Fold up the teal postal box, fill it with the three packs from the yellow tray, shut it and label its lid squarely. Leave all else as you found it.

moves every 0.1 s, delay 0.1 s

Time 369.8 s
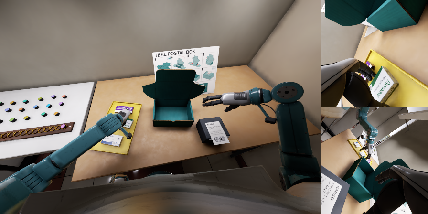C554 R567605326480593530404475515096t515488623i521605624m504606626e606598250 L447640324469595509475501403068t515494624i521411625m504412625e401598248 E494554

Lt500494500i500508500
Lt500497500i500503500m500500499
Lt500491499i500505500m500501499
Lt500485498i500509499m500503499
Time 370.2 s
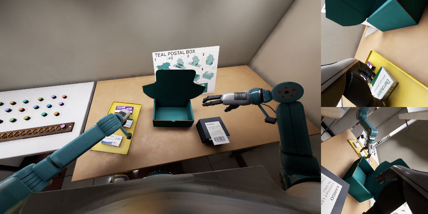C554 R567605326480593530404475515096t515488623i521605624m504606626e606598250 L447640324469595509475501403054t515487624i521418625m504419625e401598248 E494554

hold
Lt501485498i500512499m500508499
hold
Li500512499
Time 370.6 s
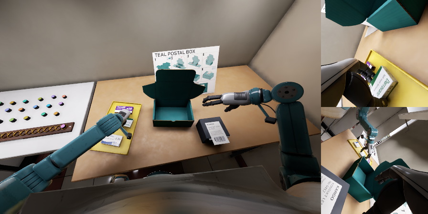C554 R567605326480593530404475515096t515488623i521605624m504606626e606598249 L447640324469595509475501403051t515485624i521419625m504419625e401598248 E494554

hold
hold
L500490498499501501500
L504478498499502501500
L516471502499508501500
